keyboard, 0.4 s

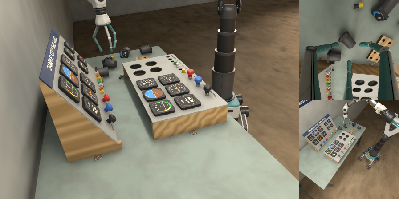R -281 467 1350, 4 100 -4, 100 -4 -8, 80, tips 0 -46 200, 40 23 200, -40 23 199. Base. Camera 1392, -4 53 85, 100 8 0

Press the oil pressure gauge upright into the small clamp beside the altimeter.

> a35 f33 w17 i1 e10 z6 thumb 0 -1 0 index 1 0 0 middle -1 0 0
